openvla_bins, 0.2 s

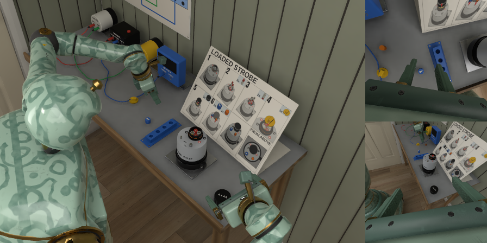R 120 169 1032, -27 -22 94, 86 -49 13, 110. L -100 -94 1548, 33 60 73, 24 69 -68, 41. Base. Camera 1186, 1 -69 -72

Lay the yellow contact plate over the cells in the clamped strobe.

128 128 128 128 128 128 255 106 117 154 128 134 133 95 128 128 128
